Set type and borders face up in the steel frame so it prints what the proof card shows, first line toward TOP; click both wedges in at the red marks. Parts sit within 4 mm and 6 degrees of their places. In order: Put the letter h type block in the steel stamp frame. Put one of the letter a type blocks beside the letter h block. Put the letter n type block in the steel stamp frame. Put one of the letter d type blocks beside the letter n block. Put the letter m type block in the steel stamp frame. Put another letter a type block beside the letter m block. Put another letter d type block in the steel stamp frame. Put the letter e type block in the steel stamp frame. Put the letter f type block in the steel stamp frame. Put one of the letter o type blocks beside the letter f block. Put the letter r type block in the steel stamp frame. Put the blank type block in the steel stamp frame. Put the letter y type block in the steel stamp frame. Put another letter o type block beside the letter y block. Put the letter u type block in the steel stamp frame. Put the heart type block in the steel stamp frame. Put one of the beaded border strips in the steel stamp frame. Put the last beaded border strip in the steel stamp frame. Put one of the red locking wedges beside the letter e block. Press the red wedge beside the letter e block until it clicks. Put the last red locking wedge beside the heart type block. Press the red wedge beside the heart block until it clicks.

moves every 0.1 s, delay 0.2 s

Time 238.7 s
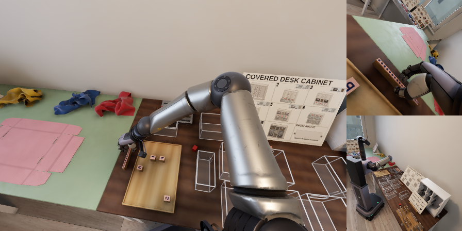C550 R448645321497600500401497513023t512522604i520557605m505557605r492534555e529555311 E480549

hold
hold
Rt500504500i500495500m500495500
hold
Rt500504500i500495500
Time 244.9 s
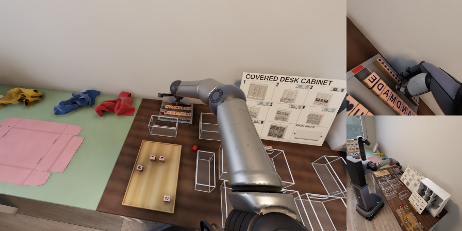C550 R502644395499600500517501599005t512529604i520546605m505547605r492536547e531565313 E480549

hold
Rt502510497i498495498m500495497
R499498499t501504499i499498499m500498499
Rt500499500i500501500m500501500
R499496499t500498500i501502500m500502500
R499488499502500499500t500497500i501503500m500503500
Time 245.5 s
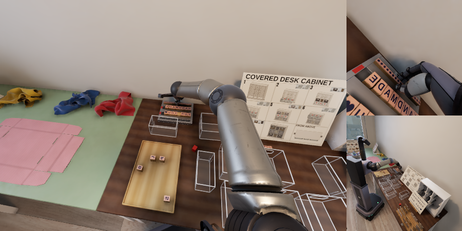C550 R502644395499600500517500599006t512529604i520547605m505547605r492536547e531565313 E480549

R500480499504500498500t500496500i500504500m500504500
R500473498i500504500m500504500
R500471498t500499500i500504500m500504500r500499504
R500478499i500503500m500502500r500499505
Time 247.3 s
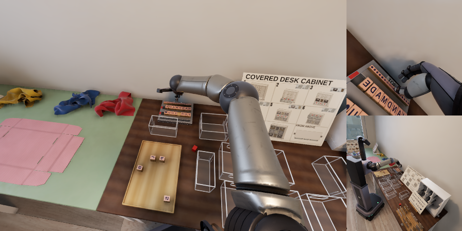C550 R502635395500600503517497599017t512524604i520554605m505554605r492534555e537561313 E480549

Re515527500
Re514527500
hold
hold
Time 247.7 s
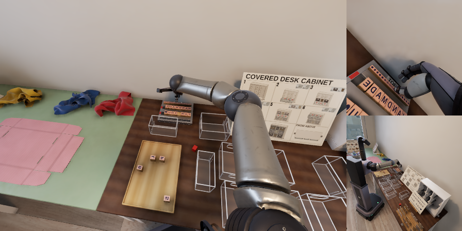C550 R502634395500600503517497599017t512524604i520554605m505554605r492534555e542569313 E480549

hold
hold
hold
R500488499t500497500i499503500m500503500
R501478498
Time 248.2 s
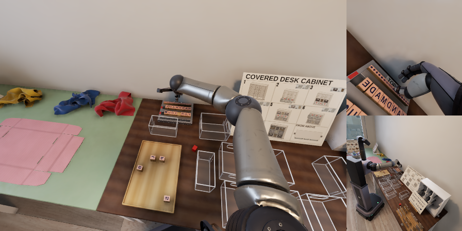C550 R502635395500600503517497599017t512524604i520554605m505554605r492534555e544574313 E480549

R507472494499500500500m500503500
R516474487i500501500
R532482476497499500500
R547490466497499500500
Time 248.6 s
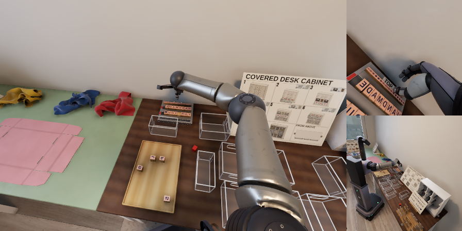C550 R503629395500600503517497599023t512522604i520557605m505557605r492534555e546571312 E480549

R560495456496499501500
R567498450495499501500
R570499447494498501500
R572500446493498501500
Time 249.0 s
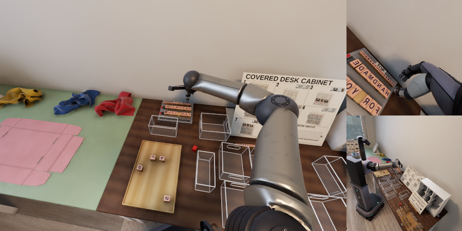C550 R518626384500600500516500599023t512521604i520557605m505557605r492534555e561567307 E480549

R572500446493498500500
R572500447493498500500
R572500447493498500500
R572500447493498501500
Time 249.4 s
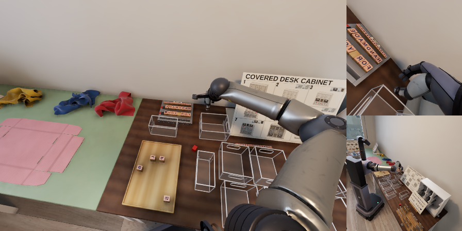C550 R540625368499600493514507599023t512521604i520557605m505557605r492534555e582569291 E480549

R573500447493499501500e532523430
R573500447494499501500
R573500447494499500500
R573499447495498500500
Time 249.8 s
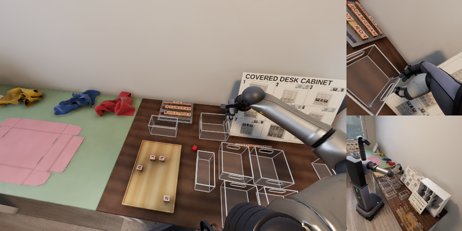C550 R563626351498599487512514598023t512521604i520557605m505557605r492534555e596576270 E480549

R569499449496498500500
R563499453496498500500
R550500463
R535500474
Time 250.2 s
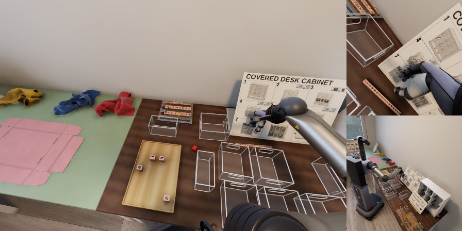C550 R586626334498598482510518598023t512521604i520557605m505557605r492534555e600582249 E480549

R520500485
hold
hold
hold
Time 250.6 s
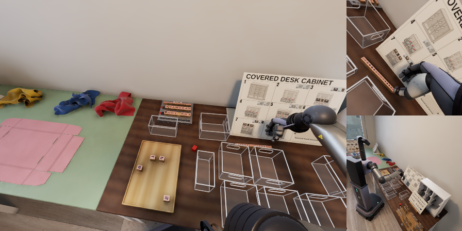C550 R597626326498598480509520598023t512521604i520557605m505557605r492534555e600585238 E480549

hold
hold
hold
R498499501
R498499502
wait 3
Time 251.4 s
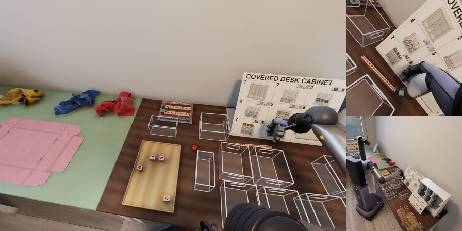C550 R598626326498598480509520597023t512521604i520557605m505557605r492534555e600585238 E480549

hold
R498505500
R497512500
R497525500
R498534500
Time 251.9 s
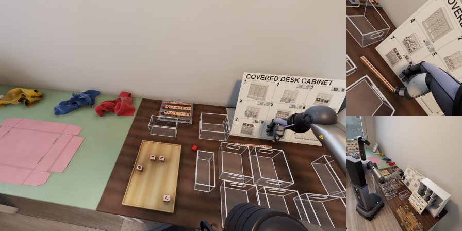C550 R597626326498598480509520597023t512521604i520557605m505557605r492534555e600585238 E480549

R499534500
R499528500
R499517500
hold
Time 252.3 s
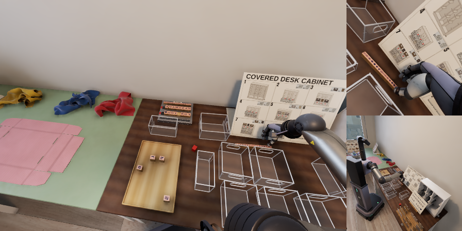C550 R597636326498598479509521597023t512521604i520557605m505557605r492534555e599586238 E480549

hold
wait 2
R499504500
R498509500
R498514501
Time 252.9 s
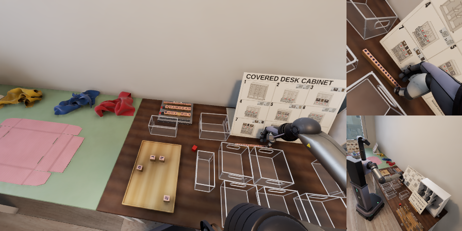C550 R597639326498598480509520597023t512521604i520557605m505557605r492534555e599586238 E480549

R498517501
R499515500
R499512500
R500507500
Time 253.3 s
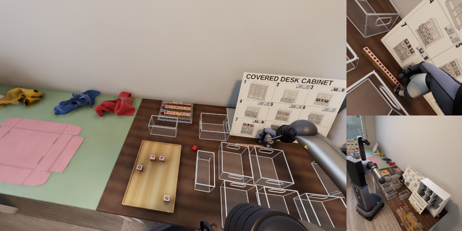C550 R597643326498598480509521597023t512521604i520557605m505557605r492534555e599586238 E480549

hold
R499501500
hold
hold
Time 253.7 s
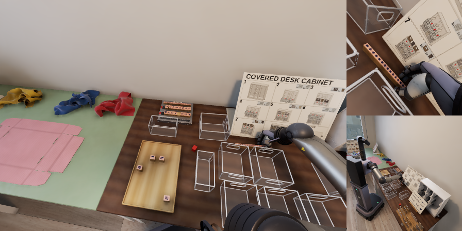C550 R597646326498598480509520597023t512521604i520557605m505557605r492534555e599587239 E480549

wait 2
Rt501505500i500495500m500495500
hold
Rt500505500i500495500m500495500
Rt500504500i500494500m500494500
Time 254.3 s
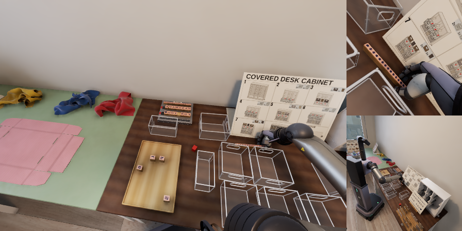C550 R597646326498598480509520597019t512523604i520555606m505555606r492534555e599587239 E480549

Rt500504500i500494500m500495500
Rt500504500i500494500m500494500
Rt500499500i500495500m500494500
Rt500504499i500497499m500498499
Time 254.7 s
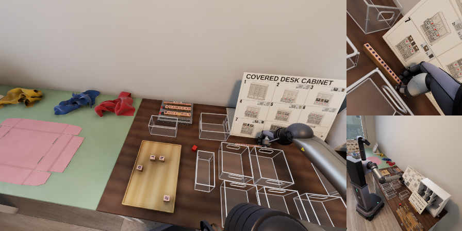C550 R597646326498598480509520597009t513528605i520549606m505549606r492534555e599587239 E480549

Rt501510497i499496498m500497498r500500499
Rt502517494i498495497m499496496r500500497
R499497500i498494497m499494496
R499489500t501515495i498492497m499493496
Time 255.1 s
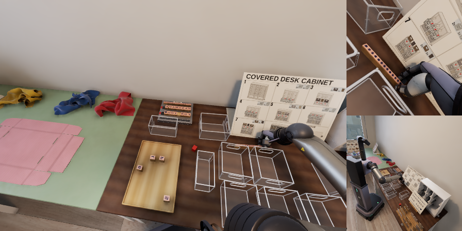C550 R597646326498598480509520597007t513528605i520547606m506547606r492534555e599587239 E480549

R499477500t501513496m500492497r500500498
R499460500r500500498
R498447500r500500498
R495442502501500499500
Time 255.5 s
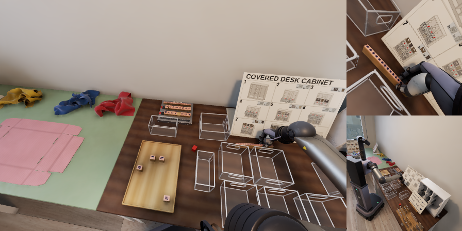C550 R597643326498598480509520597005t513530604i519548606m505547605r492534552e599586238 E480549

R489446504502500499500t501514495i499492497r500500498
R474462511
R458479518503501500500
R441491526503501500500r500501498
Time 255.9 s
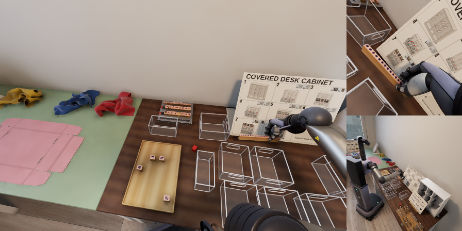C550 R595626327499598481510519598005t513529604i520547605m506547606r492534549e600585238 E480549

R429497531504501500500
R422499534504501500500
R420500534504501500500
R419500534504501500500r500501500
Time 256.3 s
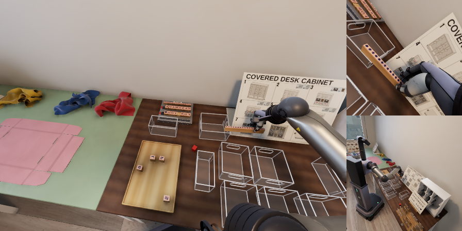C550 R577622335499599484511516598005t513529604i520547605m506547606r492535547e600583246 E480549

R419500534504501500500
R419499534504501500500
R419500534504501500500
R419500534504501500500
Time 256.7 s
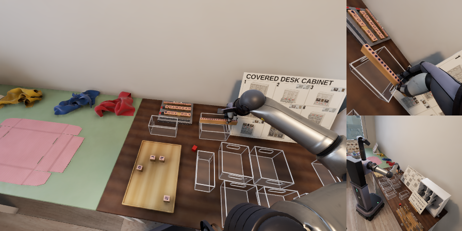C550 R552622346499599488512512599005t513529604i520547605m506547606r492536547e597577266 E480549

R419501534504501500500e451483565
R422508532503501500500
R427518530503501500500
R441531524
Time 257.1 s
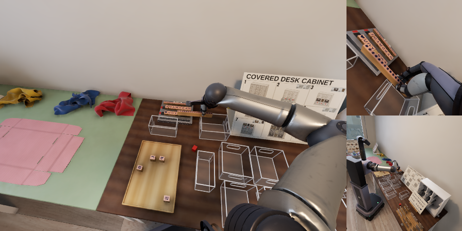C550 R527623358500600492513508599005t513529604i520547605m506547606r492536547e585569288 E480549

R457541517503501500500
R475539509
R489531503
R497518500
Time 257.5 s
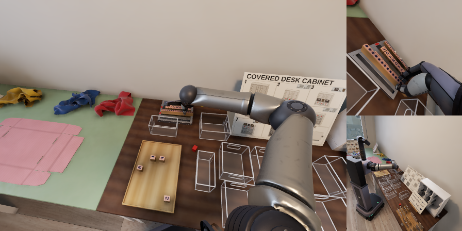C550 R509632365500600494514506599005t513529604i520547605m506547606r492536547e569568302 E480549

hold
hold
hold
hold
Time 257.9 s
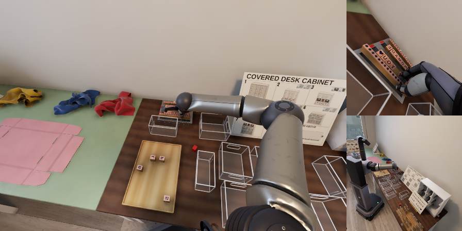C550 R508638366500600495515505599005t513529604i520547605m506547606r492536547e565571305 E480549

hold
hold
R500499498
hold
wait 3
